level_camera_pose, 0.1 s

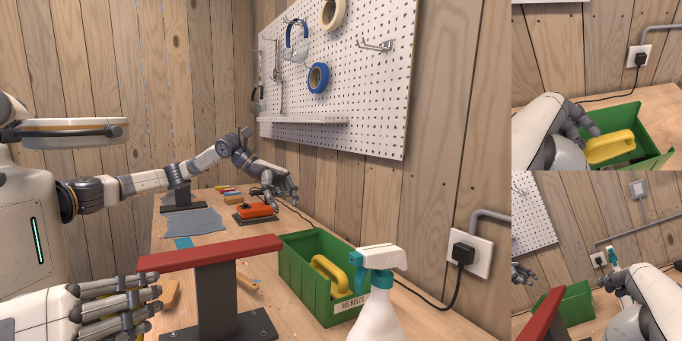R -186 216 295, 28 41 87, 93 -35 -14, 96, tips 15 -12 123, 21 106 124, 4 106 125, -13 107 122, -28 104 102. L 71 220 652, 24 79 -56, -92 1 -38, 24, tips 15 -20 124, 15 -74 125, 7 -44 74, -10 -41 66, -22 -39 60. Camera 1342, 0 20 98, 100 2 0
R454554324528541587593465486096t500500500i500500500m500500500r500500500l500500500 L518555413524579444408501462024t500500500i500500500m500500500r500500500l500500500

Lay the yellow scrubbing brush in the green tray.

L516555413523580444407501462024m500500499
